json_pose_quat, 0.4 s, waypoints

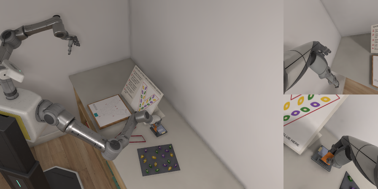R 477 -747 71, 4 -7 -100, 79 -61 7, 0, tips 17 42 133, 25 57 135, 7 55 135, -11 47 60. L 671 -54 493, 0 0 -100, -100 0 0, 104, tips 9 10 133, 25 -112 135, 6 -113 135, -11 -113 131. Base. Camera -747 -995 1547, 70 20 -68, 29 -96 1
{"right": {"position": [0.477, -0.747, 0.071], "rotation": [0.040, 0.897, 0.440, 0.003], "gripper": 0.000, "thumb": [0.017, 0.042, 0.133], "index": [0.025, 0.057, 0.135], "middle": [0.007, 0.055, 0.135], "ring": [-0.011, 0.047, 0.060]}, "left": {"position": [0.671, -0.054, 0.493], "rotation": [0.000, -0.707, 0.707, 0.001], "gripper": 0.104, "thumb": [0.009, 0.010, 0.133], "index": [0.025, -0.112, 0.135], "middle": [0.006, -0.113, 0.135], "ring": [-0.011, -0.113, 0.131]}, "base": [0.000, 0.000, 0.000]}

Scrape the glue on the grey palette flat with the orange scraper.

{"right": {"position": [0.476, -0.745, 0.066], "rotation": [0.034, 0.894, 0.447, 0.012], "thumb": [0.016, 0.054, 0.129], "index": [0.025, 0.052, 0.133], "middle": [0.006, 0.049, 0.132]}, "base": [0.000, 0.000, 0.001]}
